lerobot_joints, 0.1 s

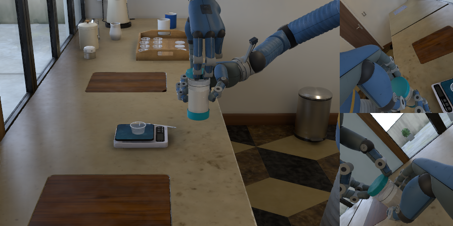R joints 40 50 115 121 -8 33 -32, 676 -51 164, 32 91 -26, 94 -33 0, 63, tips 28 28 198, 42 116 200, 11 117 199, -19 69 90. L joints 124 -23 34 54 -40 -100 146, 680 -31 260, 1 1 -100, 17 -98 -1, 68, tips 26 -20 198, 42 -113 200, 11 -114 199, -19 -69 90. Torso joints 340. Camera 804 1406 717, -2 -92 -39, -100 2 0
{"right_j1.pos": 39.8, "right_j2.pos": 50.4, "right_j3.pos": 115.3, "right_j4.pos": 120.9, "right_j5.pos": -8.5, "right_j6.pos": 33.0, "right_j7.pos": -31.9, "right_grip.pos": 41, "right_thumb_x.pos": 27.6, "right_thumb_y.pos": 27.6, "right_thumb_z.pos": 198.0, "right_index_x.pos": 41.6, "right_index_y.pos": 116.3, "right_index_z.pos": 199.5, "right_middle_x.pos": 10.7, "right_middle_y.pos": 116.9, "right_middle_z.pos": 199.3, "right_ring_x.pos": -19.2, "right_ring_y.pos": 68.8, "right_ring_z.pos": 89.7, "left_j1.pos": 123.9, "left_j2.pos": -23.2, "left_j3.pos": 34.4, "left_j4.pos": 53.7, "left_j5.pos": -39.7, "left_j6.pos": -99.8, "left_j7.pos": 146.5, "left_grip.pos": 44, "left_thumb_x.pos": 25.9, "left_thumb_y.pos": -19.9, "left_thumb_z.pos": 198.0, "left_index_x.pos": 42.0, "left_index_y.pos": -112.8, "left_index_z.pos": 199.6, "left_middle_x.pos": 11.2, "left_middle_y.pos": -114.4, "left_middle_z.pos": 199.4, "left_ring_x.pos": -18.6, "left_ring_y.pos": -68.7, "left_ring_z.pos": 89.6, "t1.pos": 340.2}

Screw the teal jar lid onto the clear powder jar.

{"right_j1.pos": 39.9, "right_j2.pos": 50.5, "right_j3.pos": 115.3, "right_j4.pos": 121.0, "right_j5.pos": -8.4, "right_j6.pos": 32.9, "right_j7.pos": -31.9, "right_grip.pos": 31, "right_thumb_x.pos": 31.2, "right_thumb_y.pos": 61.9, "right_thumb_z.pos": 190.9, "right_index_x.pos": 39.7, "right_index_y.pos": 99.3, "right_index_z.pos": 195.5, "right_middle_x.pos": 10.1, "right_middle_y.pos": 101.2, "right_middle_z.pos": 194.1, "right_ring_x.pos": -19.2, "right_ring_y.pos": 68.8, "right_ring_z.pos": 89.6, "left_j1.pos": 123.4, "left_j2.pos": -22.8, "left_j3.pos": 35.0, "left_j4.pos": 53.3, "left_j5.pos": -40.0, "left_j6.pos": -100.4, "left_j7.pos": 146.3, "left_grip.pos": 34, "left_thumb_x.pos": 28.8, "left_thumb_y.pos": -56.7, "left_thumb_z.pos": 192.0, "left_index_x.pos": 39.7, "left_index_y.pos": -95.3, "left_index_z.pos": 195.6, "left_middle_x.pos": 10.7, "left_middle_y.pos": -96.9, "left_middle_z.pos": 194.2, "left_ring_x.pos": -18.6, "left_ring_y.pos": -68.8, "left_ring_z.pos": 89.5, "t1.pos": 339.3}
